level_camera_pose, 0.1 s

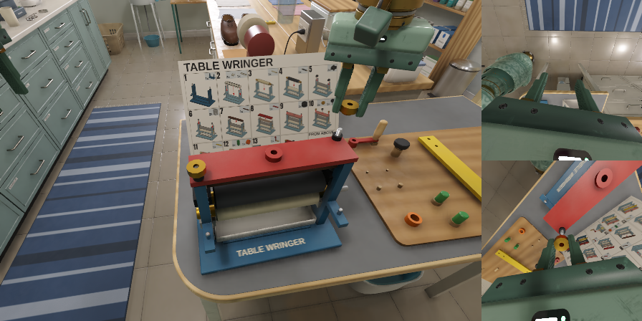R 173 203 323, 0 100 0, -95 1 32, 25. L -414 213 368, -1 100 0, 7 0 100, 54. Base. Head 7 45. Camera 499, 0 71 70, 100 0 0
R543551331500600500405501532025 L397553342499600500507500600054 B500500500 E500500

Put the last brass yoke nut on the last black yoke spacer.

R543551331500600500405501532015
